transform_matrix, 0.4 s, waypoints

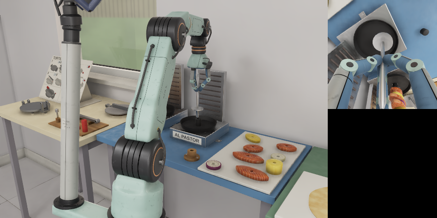R 510 46 239, 0 1 -100, -34 94 1, 2, tips 0 -9 146, 8 4 145, -8 4 146. Base. Camera -677 -420 580, 84 45 -32, 46 -89 -2
matrix: -0.942 -0.336 -0.003 0.510 -0.336 0.942 0.005 0.046 0.001 0.006 -1.000 0.239; gripper: 0.002; thumb: 0.000 -0.009 0.146; index: 0.008 0.004 0.145; middle: -0.008 0.004 0.146
base: 0.000 0.000 0.000

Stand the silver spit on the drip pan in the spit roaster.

matrix: -0.944 -0.330 0.000 0.547 -0.330 0.944 0.005 0.056 -0.002 0.005 -1.000 0.243; gripper: 0.001; thumb: 0.000 0.003 0.139; index: -0.007 -0.003 0.135; middle: 0.008 -0.005 0.135
